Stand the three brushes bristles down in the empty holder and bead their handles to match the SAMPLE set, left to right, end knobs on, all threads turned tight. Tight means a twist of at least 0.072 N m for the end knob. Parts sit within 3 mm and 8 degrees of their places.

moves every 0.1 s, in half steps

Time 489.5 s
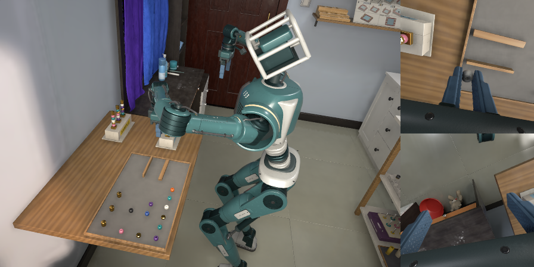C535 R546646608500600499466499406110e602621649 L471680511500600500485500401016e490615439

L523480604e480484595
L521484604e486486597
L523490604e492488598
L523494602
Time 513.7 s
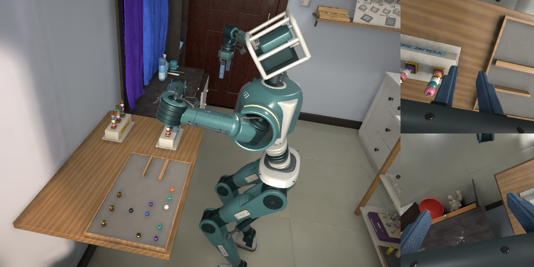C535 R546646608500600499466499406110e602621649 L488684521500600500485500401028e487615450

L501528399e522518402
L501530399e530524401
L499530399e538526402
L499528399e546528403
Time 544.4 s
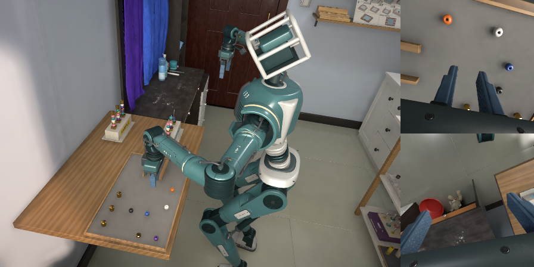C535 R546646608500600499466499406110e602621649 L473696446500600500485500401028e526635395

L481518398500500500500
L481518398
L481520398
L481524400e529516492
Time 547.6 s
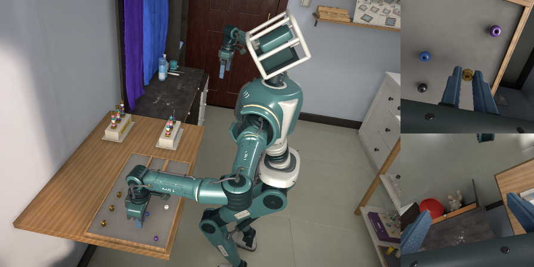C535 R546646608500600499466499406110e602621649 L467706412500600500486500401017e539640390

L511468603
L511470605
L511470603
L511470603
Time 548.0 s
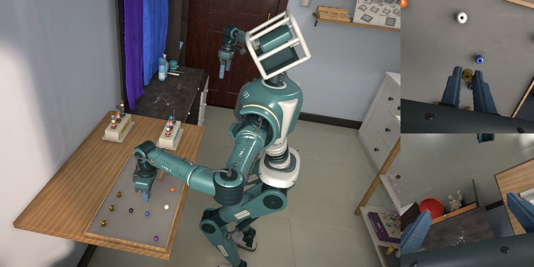C535 R546646608500600499466499406110e602621649 L469699435500600500486499401017e532638392

L511470605
L511470605e445474529
L513472603e440468536
L511470603e437466542
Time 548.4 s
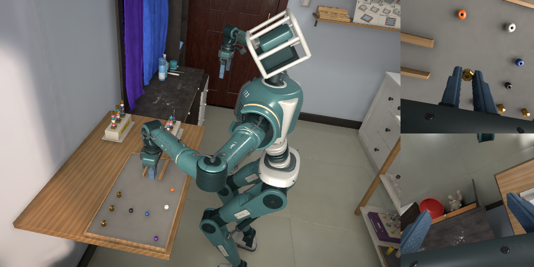C535 R546646608500600499466499406110e602620649 L472693458500600500485500401017e520632399

L511470603e436464550
L511470603
L511470603500500500500
L511470603
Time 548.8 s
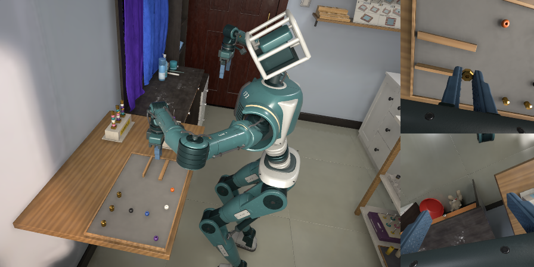C535 R546646608500600499466499406110e602621649 L474686481500600499486499401017e506624411

L511470605
L511472603e450462583
L511474603
L511474605
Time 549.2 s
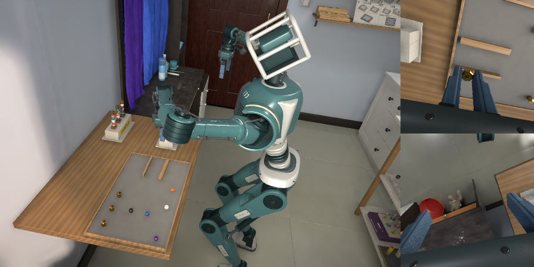C535 R546646608500600499466499406110e602621649 L476680504500600500485500401017e494617429

L511478607
L510482608e472478600
L509486606e480480601
L511488607
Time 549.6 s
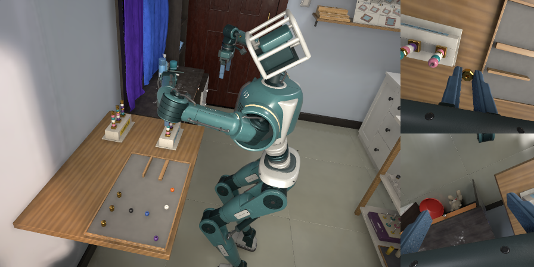C535 R546646608500600499466499406110e602621649 L478676527500600500486500401017e488612451

L511492607
L511494607
L511498607e505502606
L509500606e513502603
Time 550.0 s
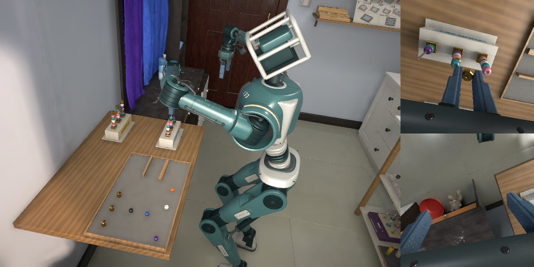C535 R546646608500600499466499406110e602621649 L481675551501600500485500401017e487612474

L508500594
L508502578
L505502556
L501500538
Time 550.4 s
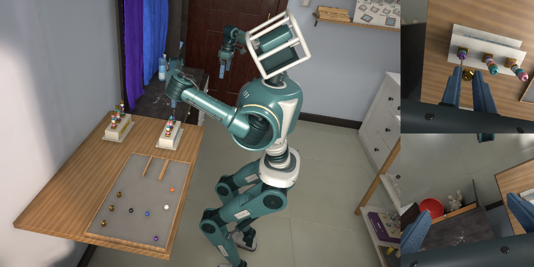C535 R546646608500600499466499406110e602620649 L483675566500600500485500401017e491614491

L501500520
hold
hold
hold
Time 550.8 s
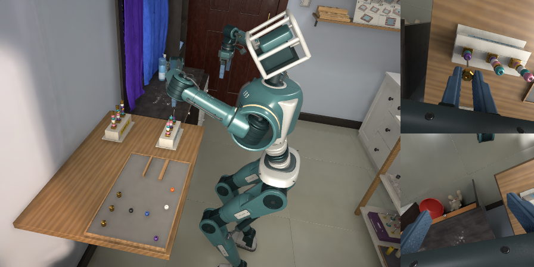C535 R546646608500600499466499406110e602620649 L483675568500600500485500401017e492615494

L498514498
L498528498
L500528498
L500520500
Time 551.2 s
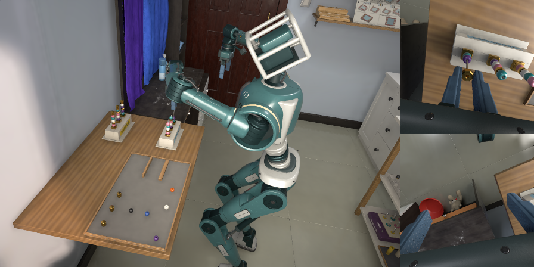C535 R546646608500600499466499406110e602621649 L482680568500600500485500401017e491617494

L500518500
L500522500
L500534500e499512504
L500546500e499516504
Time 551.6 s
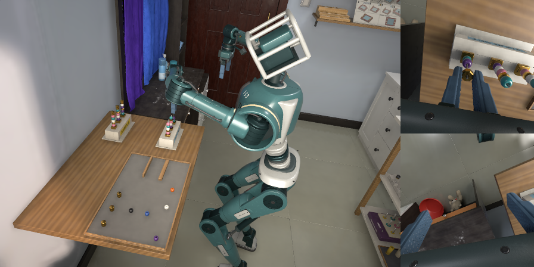C535 R546646608500600499466499406110e602621649 L482687568500600500485500401017e490620494

L500544500e499516504
L500530500e498514502
L500514500
hold
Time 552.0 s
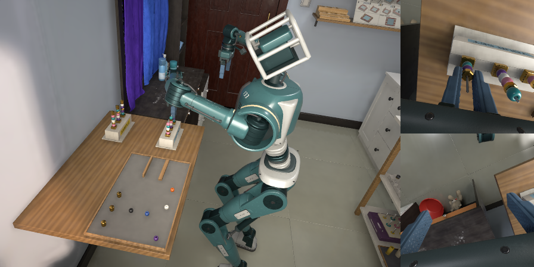C535 R546646608500600499466499406110e602621649 L482692568500600500485500401017e490623495

hold
L502500500500500500512
hold
L500500500
hold
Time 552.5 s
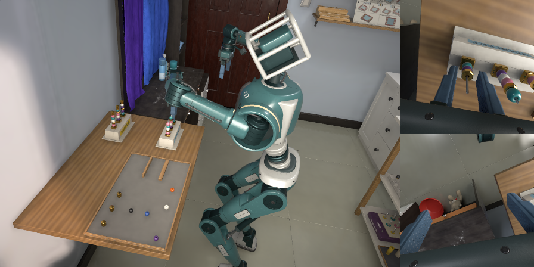C535 R546646608500600499466499406110e602621649 L483692568500600500485500401029e490623495

hold
hold
L516478498
L531456490
L536448465
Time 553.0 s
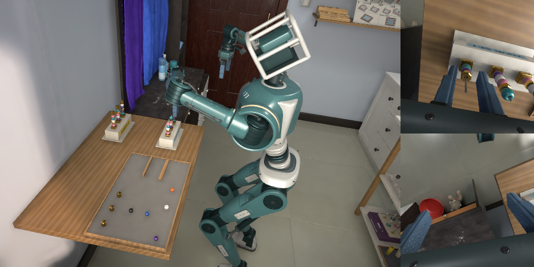C535 R546646608500600499466499406110e602621649 L486688567500600500485500401029e490620493

L534454435
L519468413e486464417
L504484401e486476405
L495500394e490488401
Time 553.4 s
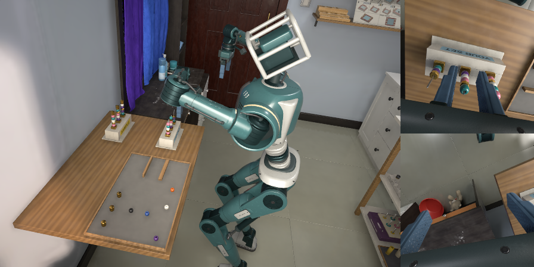C535 R546646608500600499466499406110e602621649 L490680550499600501485501401029e487612476

L492510392
L493514394
L495516394
L493516394
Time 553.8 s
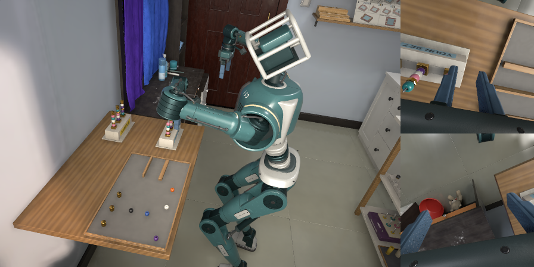C535 R546646608500600499466499406110e602621649 L489683527500600501485501401029e487613453

L493518394e522512399
L493518394e530512401
L493516396e538518400
L493516396e544526404
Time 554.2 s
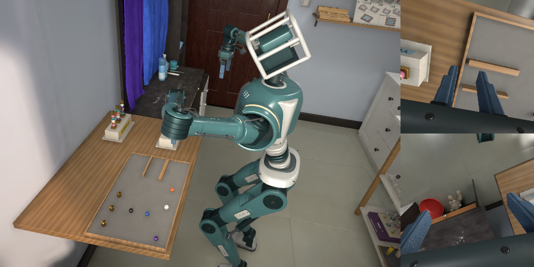C535 R546646608500600499466499406110e602621649 L488687504500600501485501401029e494617430

L493516396e553530405
L495516396e561532408
L495518396
L493516396
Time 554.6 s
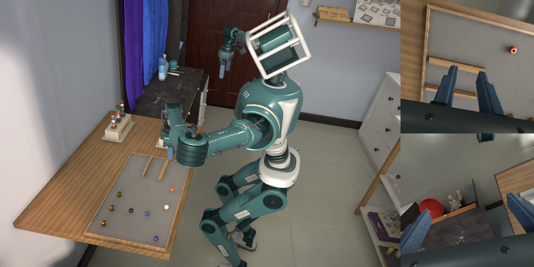C535 R546646608500600499466499406110e602620649 L486690481500600501485501401029e507624409

L493516396
L491516396
L491516396
L491516396
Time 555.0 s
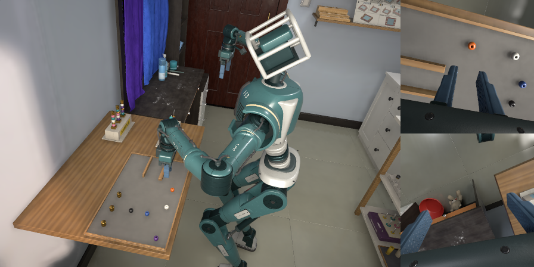C535 R546646608500600499466499406110e602620649 L485694458500600500485500401029e526635395

L491516396
L493516396e578544476
L493518396500502500500
L491518398
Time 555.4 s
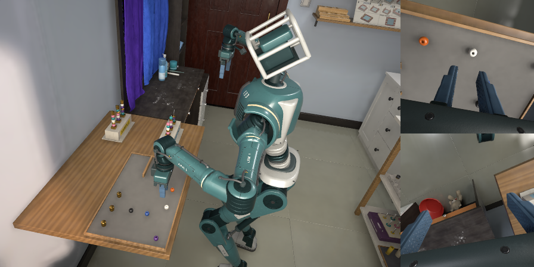C535 R546646608500600499466499406110e602621649 L484698435500600501485501401029e544644390

L491520396
L491526398
L492530404e534516498
L493530416e524514499
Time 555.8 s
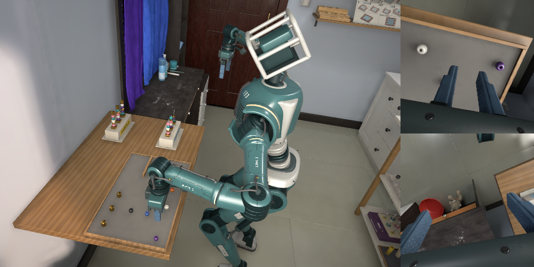C535 R546646608500600499466499406110e602621649 L482703413500600500485501401029e553648388

L493528430e512510500
L496522450
L498514468
L498508484
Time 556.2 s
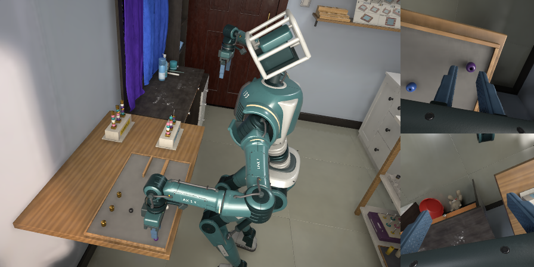C535 R546646608500600499466499406110e602621649 L482708401500600500484500401029e555649388

hold
L500500500
hold
L500502500
L500514500
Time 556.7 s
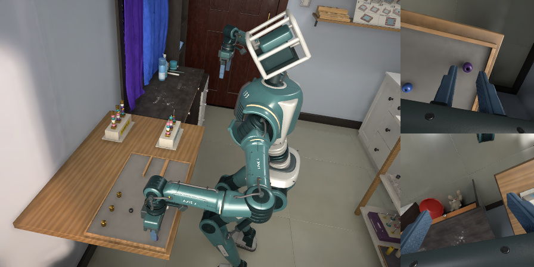C535 R546646608500600499466499406110e602621649 L482709401500600500485500401029e555649388

L502528500
L500530500
L500524500
L500514500
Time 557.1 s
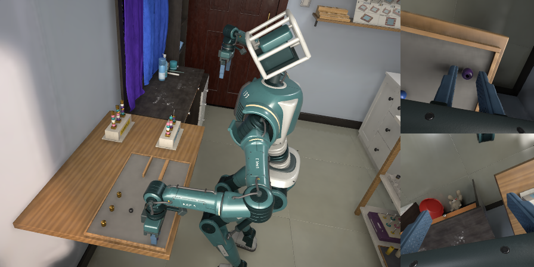C535 R546646608500600499466499406110e602621649 L482714401500600500485500401029e555648388

hold
hold
L500500500500500500484
hold
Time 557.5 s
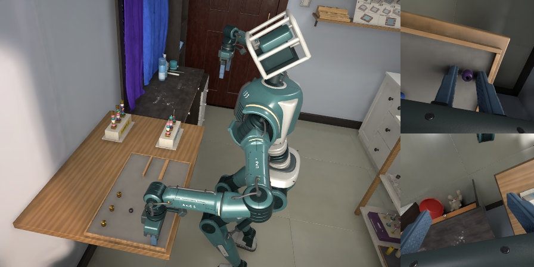C535 R546646608500600499466499406110e602621649 L482715401500600500485500401023e555648388

hold
hold
hold
hold
L501474510500500500496
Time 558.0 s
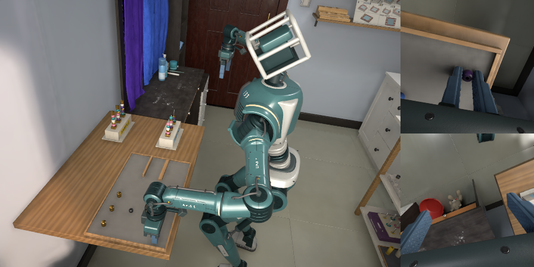C535 R546646608500600499466499406110e602621649 L482715401500600500485500401016e555648388

L501448526
L501448558e492502501
L501462589e478496501
L501468605e462488503
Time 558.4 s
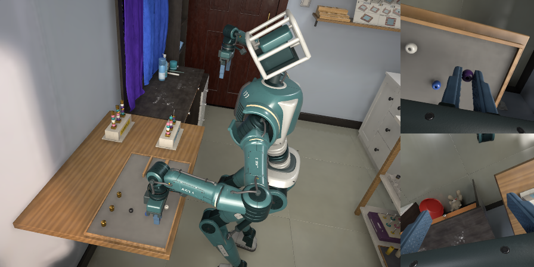C535 R546646608500600499466499406110e602621649 L482704415500600499485499401016e553648388

L501470607e454482504
L501470607e446478507
L503472606
L501470605
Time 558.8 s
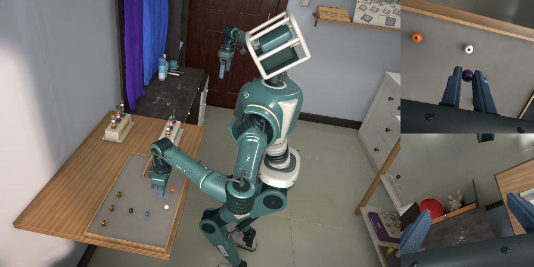C535 R546646608500600499466499406110e602621649 L482698439500600499485499401016e541643390

L501470605
L501470607
L501470605500498500500
L501470605
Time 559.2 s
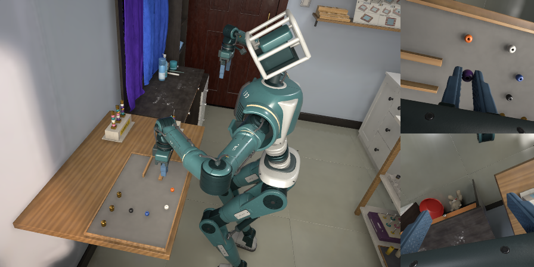C535 R546646608500600499466499406110e602621649 L482691462500600499485499401016e523633397

L501472605e417442563
L501472607e422444568
L499468605e427446580
L501470605
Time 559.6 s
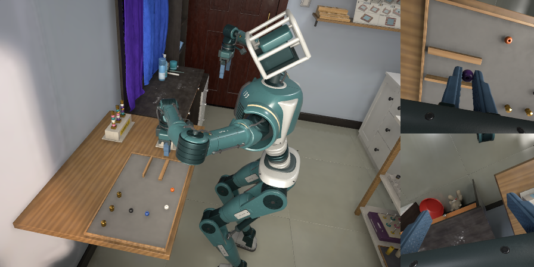C535 R546646608500600499466499406110e602621649 L482685485500600499485499401016e506621412

L501472605
L501474607
L499474607
L499478607e464470599
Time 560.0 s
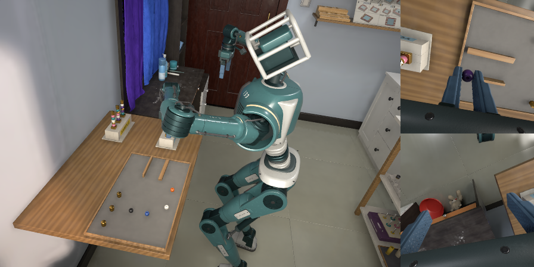C535 R546646608500600499466499406110e602621649 L482679509500600500485500401016e494613433

L502482609e471474604
L502484609e477482606
L500488609e483490607
L500494609e491494608
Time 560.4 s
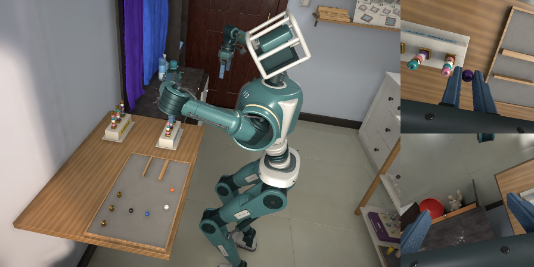C535 R546646608500600499466499406110e602620649 L482676533500600500485500401016e488609456

L500498609
L500500609
L501502607
L500504595
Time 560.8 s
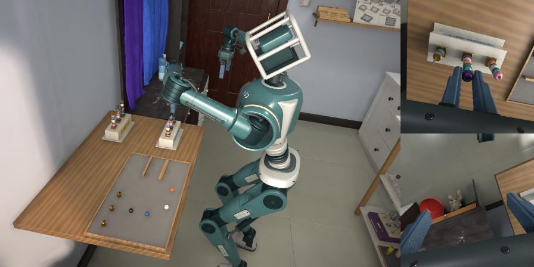C535 R546646608500600499466499406110e602621649 L483676556501600500485500401016e489611480

L500502581
L499502559
L499502536e513502541
L496500517
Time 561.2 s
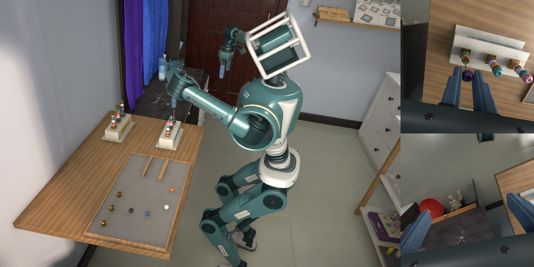C535 R546646608500600499466499406110e602621649 L483676568500600500485500401016e492614493

hold
L498500500
hold
L500502500
L500514500
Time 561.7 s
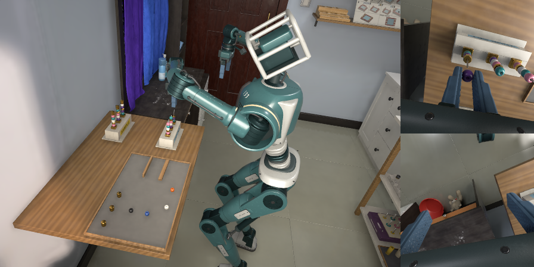C535 R546646608500600499466499406110e602621649 L483677568500600500485500401016e492613494

L500524498
L500524498
L500522500
L500530500
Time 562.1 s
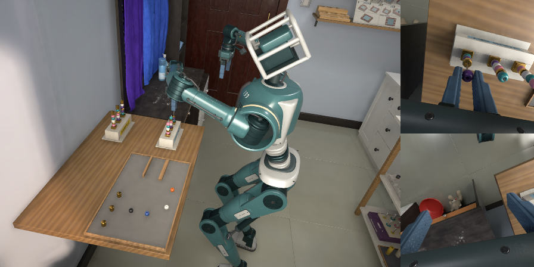C535 R546646608500600499466499406110e602621649 L483682568500600500485500401016e491616494

L500538500
L500538500
L500532500
L500518500
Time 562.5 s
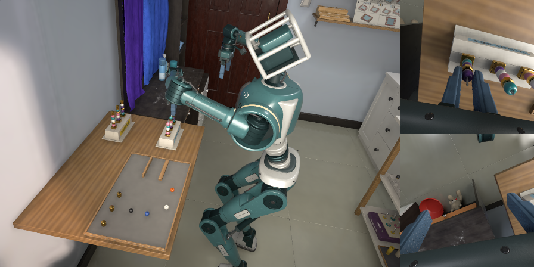C535 R546646608500600499466499406110e602621649 L482690568500600500485500401016e491620494

hold
hold
hold
L500500500500500500512
hold
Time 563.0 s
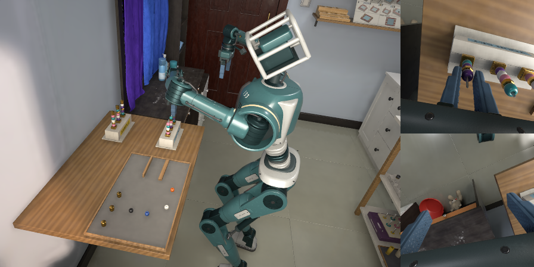C535 R546646608500600499466499406110e602621649 L482690568500600500485500401023e490621495

hold
hold
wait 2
L516478498
L531456490e504462487
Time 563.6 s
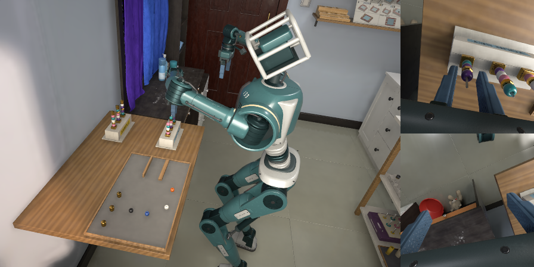C535 R545646608500600499466499406110e602621649 L484688568500600500485500401028e491619494

L538452463
L534462433
L519480411
L505496399
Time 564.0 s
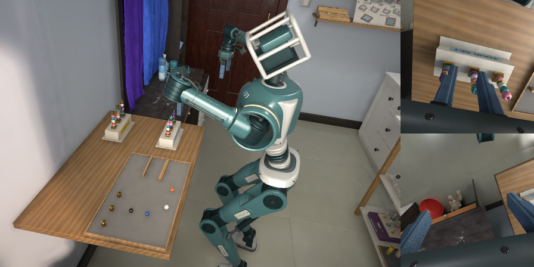C535 R546646608500600499466499406110e602621649 L491680555500600501485501401028e489611481

L497510394e490490403
L495518394
L495520394
L497522396
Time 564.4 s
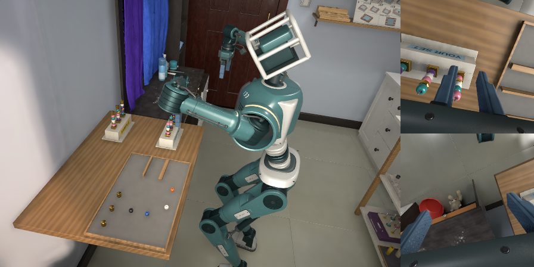C535 R546646608500600499466499406110e602621649 L490683532500600501485501401028e488611459

L497522396
L497522396e520512403
L495522396e528514402
L495522396e534524403
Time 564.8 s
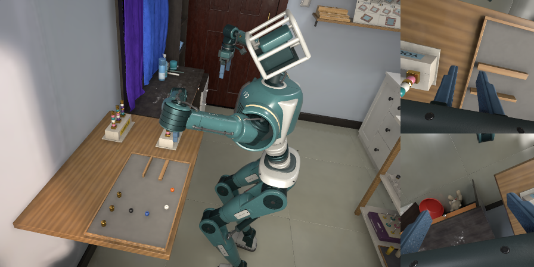C535 R546646608500600499466499406110e602621649 L489688509500600501485501401028e492614437

L497522396e542528402
L497522396e552530403
L497522398
L495522398
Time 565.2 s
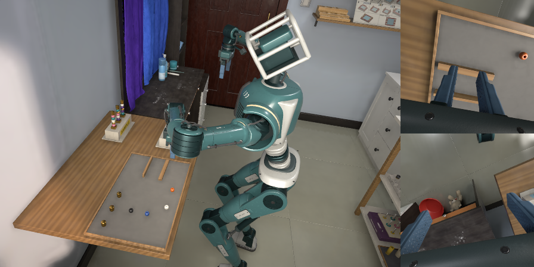C535 R546646608500600499466499406110e602621649 L489693487500600501485501401028e503621415

L495522398
L497522398
L495522398
L495526398
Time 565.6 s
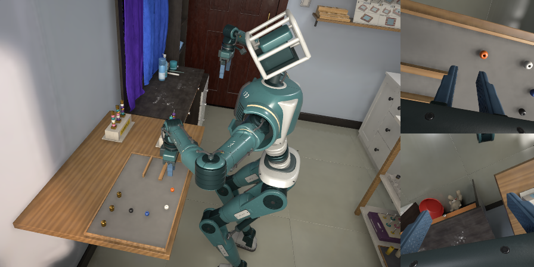C535 R546646608500600499466499406110e602621649 L488698464500600501485501401028e522633398

L495530400
L496532404
L495532416
L495530430
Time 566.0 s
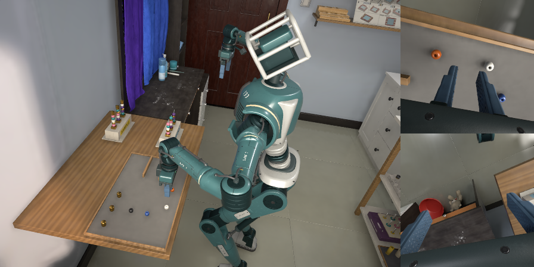C535 R546646608500600499466499406110e602621649 L488705444500600500485500401028e540642390

L496522450
L498516468
L500508484
hold
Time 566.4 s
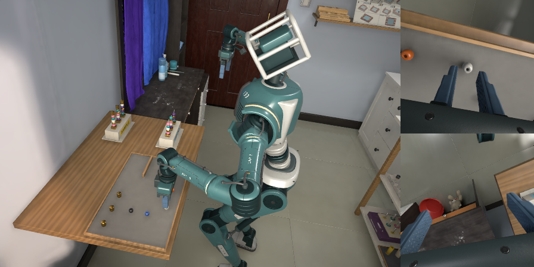C535 R546646608500600499466499406110e602621649 L487708435500600500485500401028e545644389

L500500500
hold
L500502500
L500516500500502500500
L498528500
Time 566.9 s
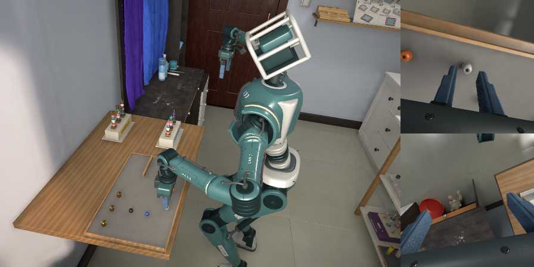C535 R546646608500600499466499406110e602621649 L487710435500600499485499401028e545644389

L498530500
L500526502
hold
L500504500
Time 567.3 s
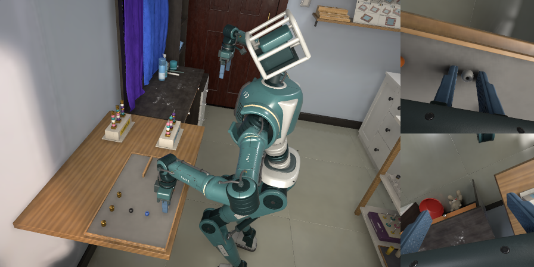C535 R546646608500600499466499406110e602621649 L487715436500600499485499401028e543643389

hold
L500500500502500500484
hold
hold
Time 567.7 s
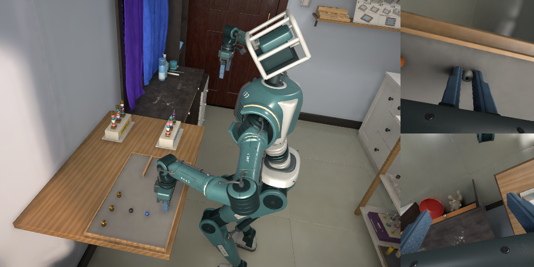C535 R546646608500600499466499406110e602621649 L487715436500600500484500401017e544643389

hold
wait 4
L499472510
L499446524
L499442557498500500500
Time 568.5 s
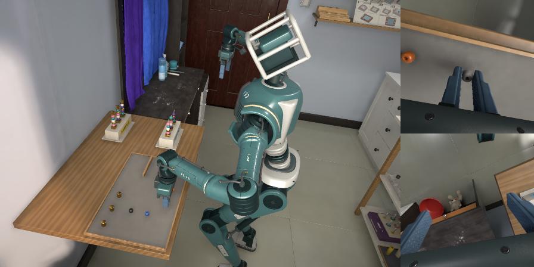C535 R546646608500600499466499406110e602621649 L487709438500600500485500401016e543643389

L499452587
L497458601
L497460603
L497460605
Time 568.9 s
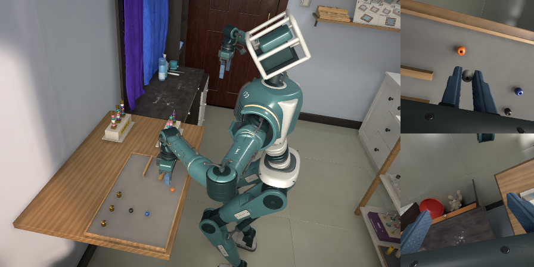C535 R546646608500600499466499406110e602621649 L486699459500600499485499401016e525635396

L497460603
L497460603
L497458603e419452581
L497458605e428450584
